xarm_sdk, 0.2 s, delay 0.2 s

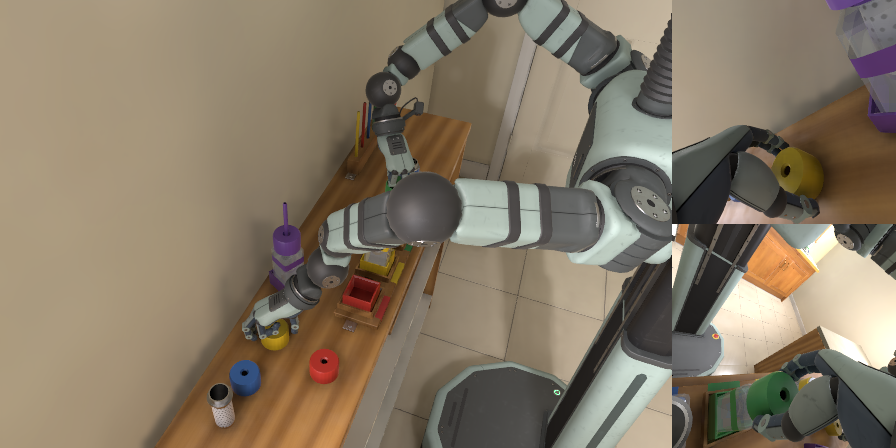R 439 -8 153, 1 0 -100, -64 77 -1, 46, tips 13 9 104, 20 67 105, 5 68 105, -8 36 47. L 566 335 25, 0 1 -100, -87 -50 -1, 62, tips 13 -2 105, 20 -77 106, 5 -77 106, -8 -34 56. Base. Camera 245 875 875, 26 -69 -68, -93 -37 2
right.set_servo_cartesian([439.5, -7.9, 152.8, -179.6, 0.1, -140.2])
right.set_gripper_position(488)
right.move_thumb(13.2, 8.5, 104.5)
right.move_index(20.2, 67.1, 105.0)
right.move_middle(4.9, 67.7, 105.0)
right.move_ring(-8.2, 35.9, 46.9)
left.set_servo_cartesian([565.6, 335.2, 25.2, -179.6, 0.4, -60.2])
left.set_gripper_position(658)
left.move_thumb(12.5, -1.7, 104.8)
left.move_index(19.6, -76.6, 105.7)
left.move_middle(5.3, -76.7, 105.5)
left.move_ring(-8.3, -33.9, 55.7)
base.move(0.0, 0.0, 0.0)

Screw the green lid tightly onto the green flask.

right.set_servo_cartesian([437.4, -7.5, 149.2, -179.5, 0.2, -193.7])
right.set_gripper_position(335)
right.move_thumb(14.8, 25.5, 102.5)
right.move_index(19.8, 59.6, 104.6)
right.move_middle(4.4, 60.0, 104.3)
right.move_ring(-8.2, 35.5, 47.3)
left.set_servo_cartesian([565.0, 334.6, 25.7, -179.6, 0.4, -60.3])
left.set_gripper_position(663)
left.move_thumb(12.7, -1.4, 104.9)
left.move_index(19.6, -76.4, 105.8)
left.move_middle(5.2, -76.9, 105.5)
left.move_ring(-8.3, -33.9, 55.1)
